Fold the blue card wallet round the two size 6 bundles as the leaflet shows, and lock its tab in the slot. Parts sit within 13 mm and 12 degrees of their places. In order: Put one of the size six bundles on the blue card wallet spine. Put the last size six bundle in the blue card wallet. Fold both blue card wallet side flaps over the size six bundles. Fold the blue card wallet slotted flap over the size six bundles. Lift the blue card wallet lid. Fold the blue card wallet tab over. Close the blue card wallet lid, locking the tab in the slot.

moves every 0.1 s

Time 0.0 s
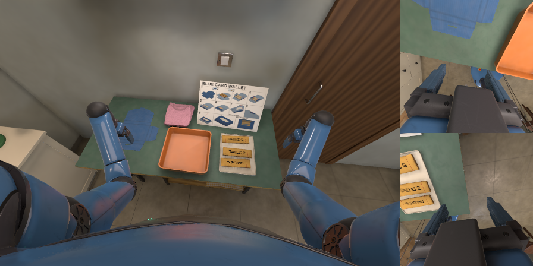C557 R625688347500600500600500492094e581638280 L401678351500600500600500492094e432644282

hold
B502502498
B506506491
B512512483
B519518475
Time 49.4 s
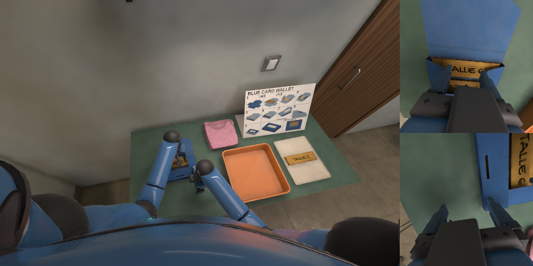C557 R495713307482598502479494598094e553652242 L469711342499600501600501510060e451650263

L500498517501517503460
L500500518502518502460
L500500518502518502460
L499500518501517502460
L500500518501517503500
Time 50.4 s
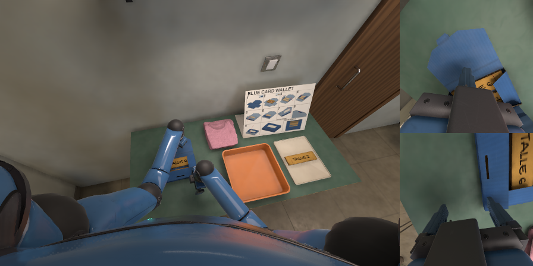C557 R495713307482598503479494598093e553652242 L469710361493599509583511446000e454646278

R501508500495500499500 L500499518502518502500
R501509501495500499500 L500500518501517502500
R501509502495500499500 L500500518501517502500
R501508501 L500501517501518502500
L501500518502518503500
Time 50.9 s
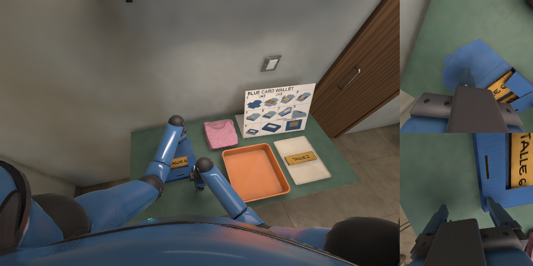C557 R494715309482598499478497598093e551652244 L469710370493599514560516421000e455644284

L501500518502517503500
L501499518502517502500
L500500518501517502500
L500501518501518502500
L500503519501518502500
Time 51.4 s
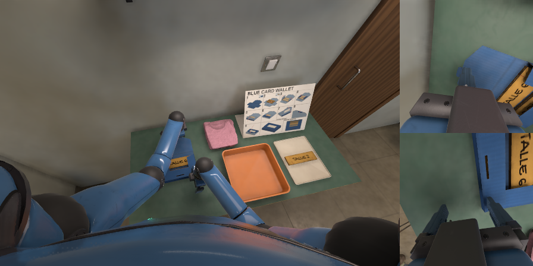C557 R494715309482598500478497598093e551652245 L469710380494598519530520407000e456640291

L500506519502516502500
L499512516501511502500
L499518512500505501500
L499512508501502500500
L500504503
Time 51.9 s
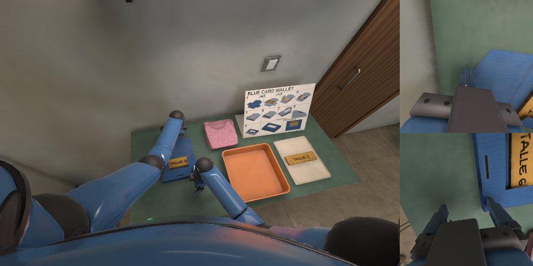C557 R494715309482598500478497598093e551652244 L469716387495597522512522403000e457635299

hold
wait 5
L500501501
hold
hold
hold
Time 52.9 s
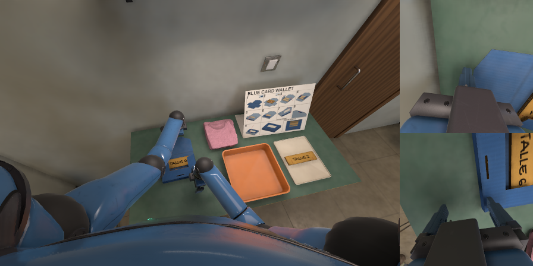C557 R494715309482598500478497598093e551652244 L469716387495597522512523403000e457635299

L499508501496499500500
L498514501494499499500
L499511501495499499500
L500507498496499499500
L501503497497500499500
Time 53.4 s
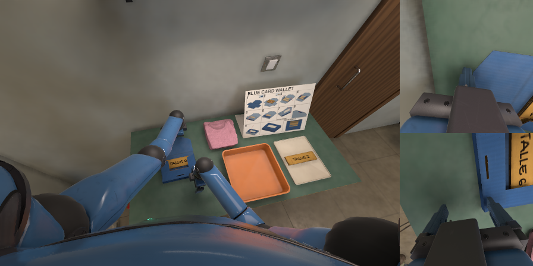C557 R494715309482598500478497598093e551652244 L468721387496599515514515402000e458630306

L501501496496500499500
L501499497497500498500
L500497500498500497500
L499496500500501492500
L500493500502502487500
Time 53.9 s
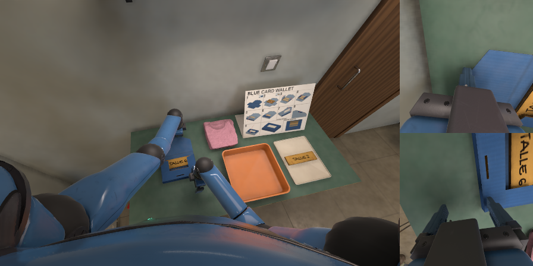C557 R494715309482598500478497598093e551652244 L469719385503599511514511402000e456630306

L500491499503501485500
L500488499503499485500
L500482497501493488500
L500476494499489493500
L502474491498492497500
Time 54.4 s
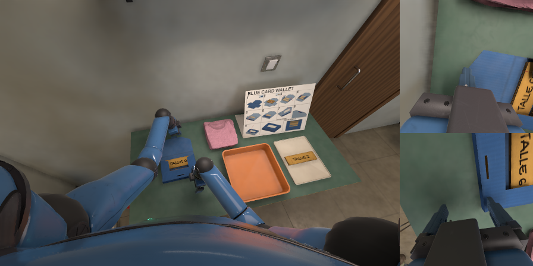C557 R495715309483598500479497598093e551652244 L469710384524596516524510404000e450638296

L503474489
L504474486499499502500
L504476483499499504500
L503486489
L501496497
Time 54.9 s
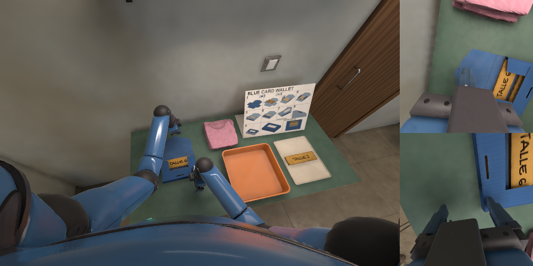C557 R494715309482598500479496598094e551652245 L470698376521596516528510404000e450643288

hold
hold
hold
L499506505500501503500
L498512510500503506500
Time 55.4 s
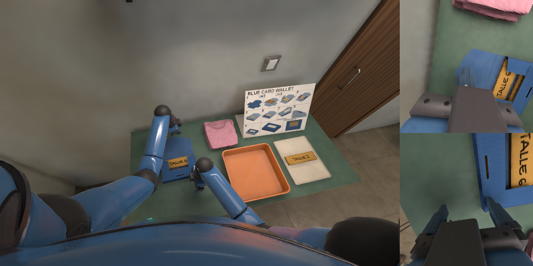C557 R494715309482598500479496598094e551652245 L470699377520597515527510404000e451642289

L497517516501504509500
L497523520501505511500
L497529520501505512500
L497532516501504512500
L498530510501503510500
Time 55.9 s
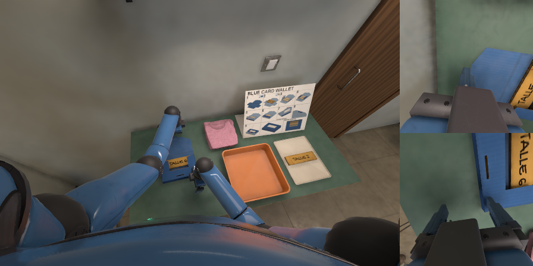C557 R494715309482598500479496598093e551652244 L469710385504599515517515403000e455635300

L499525505501502506500
L500518501500501503500
L500512499499500501500
L501506498497500499500
L501503496496500499500
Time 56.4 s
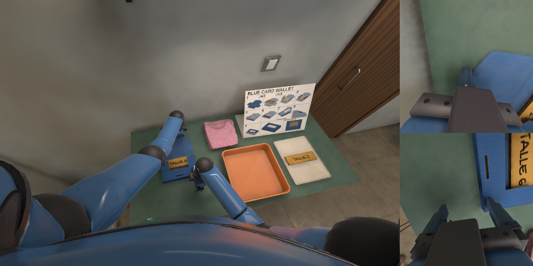C557 R494715309482598500479496598093e551652244 L469721386497599514513514402000e458629307

hold
L500501499
hold
hold
L500501499
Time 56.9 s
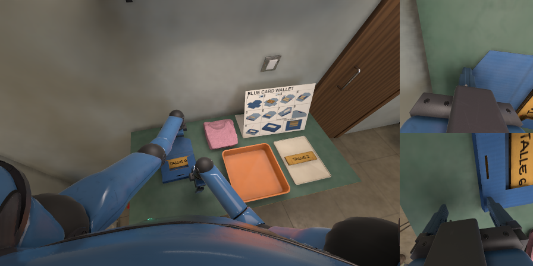C557 R494715309482598500479496598093e551652244 L469721386497599512513513402000e458629307

L500500499499500499500
L500499499
L500497499498500497500
L500495499500501492500
L501493499502501487500
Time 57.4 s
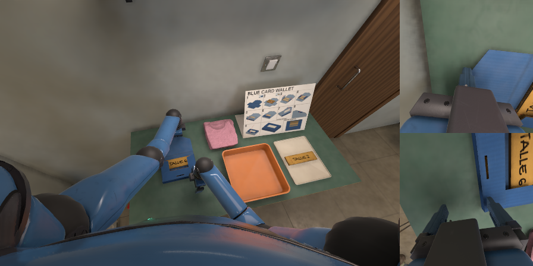C557 R494715309482598500478497598093e551652244 L469719385506599512514511402000e456631305

L501491499503501485500
L500490498503500485500
L500493498502500490500
hold
hold
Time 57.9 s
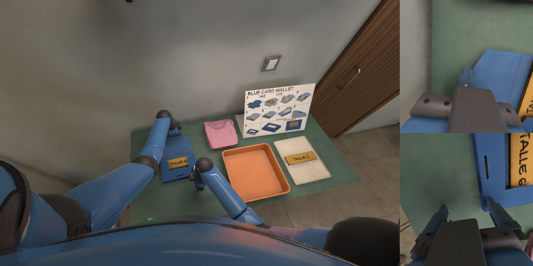C557 R495715309483598500479497598093e551652244 L469715385523596516516513402000e450636299

hold
L501489497498494498500
L501477493497488496500
L501473490498491497500
L502474488
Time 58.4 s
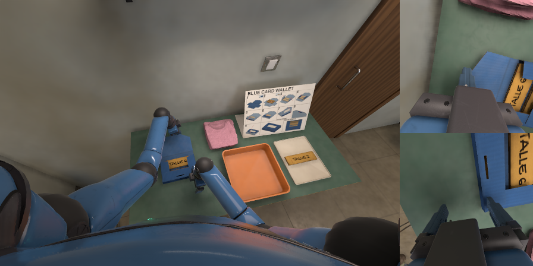C557 R494715309483598500479497598093e551652244 L469706381525595517527510404000e450639294

L504473484498500502500
L505475482498500503500
L504485489499500502500
hold
L501500500
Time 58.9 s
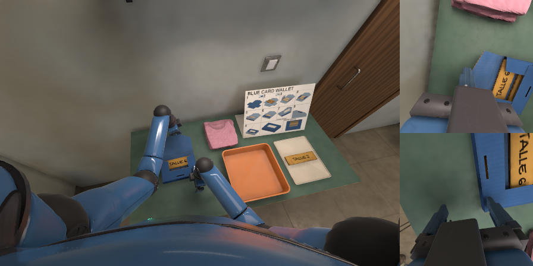C557 R494715309482598500479497598093e551652245 L470697376521596515527509404000e450643288

hold
L501499499499500501500
L504490488497500504500
L507482477495501506500
L508481469493502508500
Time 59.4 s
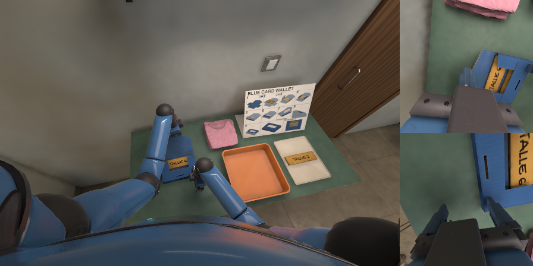C557 R495715309483598500479497598093e551652244 L472692369515598510526506404000e452644285

L509485467491502509500
R501507497496500499500 L509490466490502510500
L508494465490502509500
L508500463493501505500
L508506461496500501500
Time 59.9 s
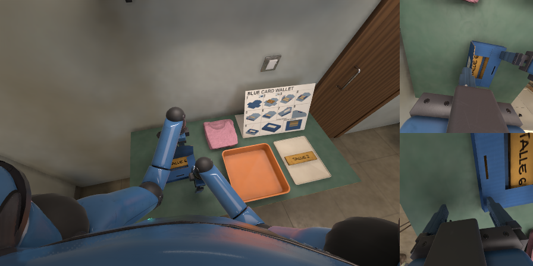C557 R494714309483598499479497598093e551652245 L476688349501600496523496403000e455646278

L508514461497500500500
L508519465
L505514480
L502506494
hold
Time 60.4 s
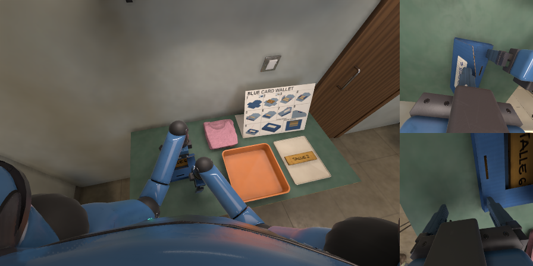C557 R494715309483599499479497598093e551652245 L479694337501600495523494403000e453650266

hold
L495494521499500500511
L490488539498499499500
L489489546497499499500
L489493545496500499500
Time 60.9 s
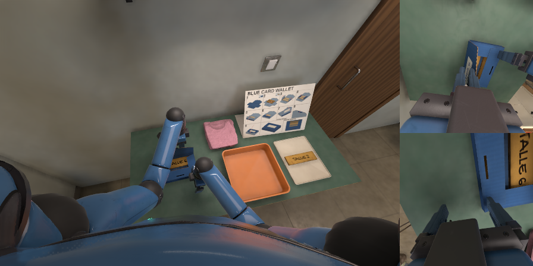C557 R494714309483599499479497598093e551652245 L476690352502600491523491403011e455646279

L490496541495500499500
L491497535494500499500
L494486525496500499500
L496475516498500499500
L498481508
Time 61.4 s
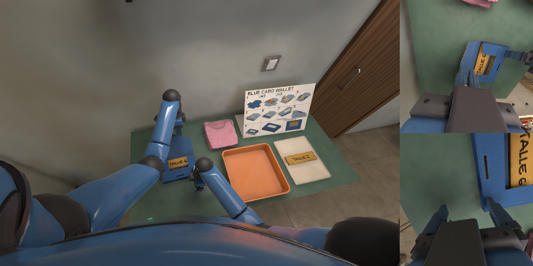C557 R494715309483599499479497598093e551652244 L472683366504599483523483404011e456636298

hold
hold
hold
L492506507495500499500
L484512513490500498500
L480514516489500497500
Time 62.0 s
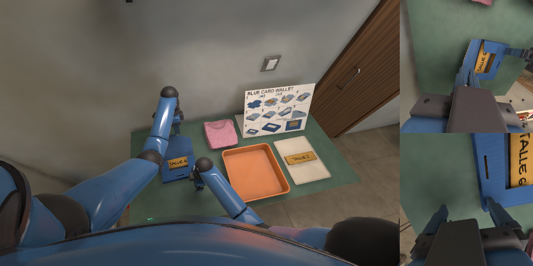C557 R494715309483598499479497598093e551652245 L469684369506597476523475406011e455632305

L480514514490500497500
L483513507494500499500
L487511500498500500500
L493509496
L498506496
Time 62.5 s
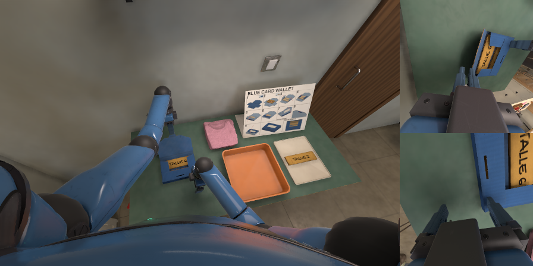C557 R494715309483599499479497598093e551652245 L461691372508594466522465409011e451625313

L501504495
L502503494
hold
hold
hold
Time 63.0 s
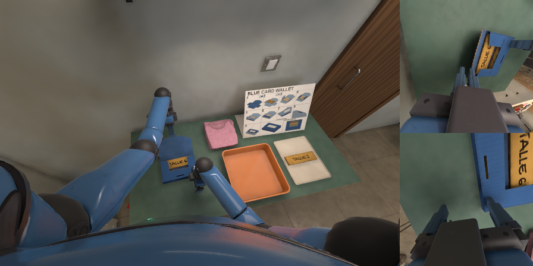C557 R494715309483599499479497598093e551652245 L461691370508594467522466408011e451627311

hold
hold
hold
hold
hold
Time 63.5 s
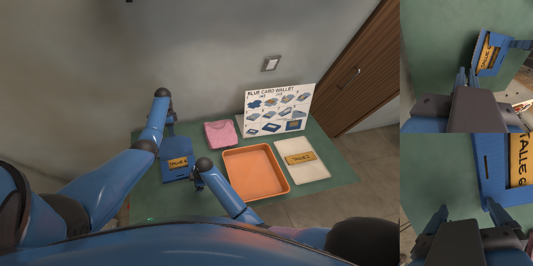C557 R494715309483599499479497598093e551652245 L461691370508594467522466408011e451627311

L500501501501500500500
L500499504503500501500
L499499506504500501500
L499499507504500501500
L499500505503500501500
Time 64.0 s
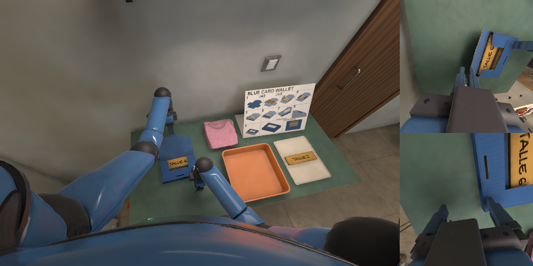C557 R494714309483599499479497598093e551652245 L461690372507596472522471407011e451628309

L500502502502500501500
L500504499502500500500
L500505497
L501505497
L501505496
